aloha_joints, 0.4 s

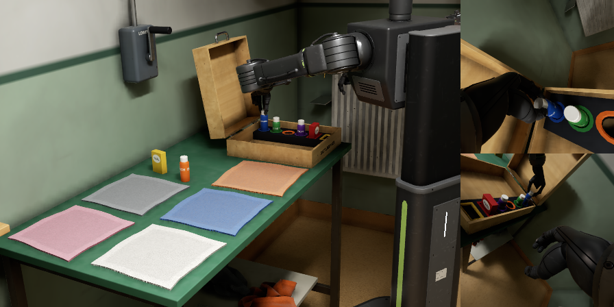R joints 94 66 -109 108 88 -37 -3, 511 -233 982, 0 0 -100, 71 70 0, 37, tips 13 14 105, 20 64 106, 5 65 106, -9 34 55, -18 33 50. L joints 71 27 -84 76 50 -54 44, 646 83 930, 0 0 -100, -96 26 0, 17, tips 13 -23 104, 20 -52 106, 6 -54 105, -8 -36 47, -18 -35 43. Torso joints 779. Base. Camera -1177 1295 1532, 82 -47 -33, -51 -86 -4
[1.244, 0.466, -1.470, 1.326, 0.868, -0.940, 0.761, 0.21, 0.013, -0.023, 0.104, 0.020, -0.052, 0.106, 0.006, -0.054, 0.105, -0.008, -0.036, 0.047, -0.018, -0.035, 0.043, 1.635, 1.149, -1.903, 1.893, 1.534, -0.652, -0.047, 0.46, 0.013, 0.014, 0.105, 0.020, 0.064, 0.106, 0.005, 0.065, 0.106, -0.009, 0.034, 0.055, -0.018, 0.033, 0.050, 0.779, 0.000, 0.000, 0.000]

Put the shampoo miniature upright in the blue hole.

[1.224, 0.457, -1.473, 1.306, 0.851, -0.918, 0.763, 0.02, 0.016, -0.038, 0.099, 0.019, -0.042, 0.103, 0.006, -0.047, 0.103, -0.009, -0.035, 0.047, -0.018, -0.035, 0.042, 1.635, 1.150, -1.903, 1.894, 1.534, -0.652, -0.047, 0.47, 0.013, 0.014, 0.105, 0.020, 0.064, 0.106, 0.005, 0.064, 0.106, -0.009, 0.034, 0.055, -0.018, 0.033, 0.050, 0.779, 0.000, 0.000, 0.000]
